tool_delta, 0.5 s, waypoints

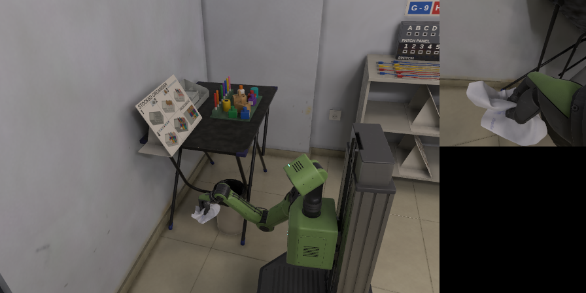R -162 1240 1348, -17 98 -3, -62 -9 78, 0, tips 16 32 124, 25 45 124, 4 47 125, -13 48 122. Base. Camera 1628, -3 53 85, 100 6 0

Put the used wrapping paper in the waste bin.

R344596486482472524500t502520493i495491496m501493497r500500500
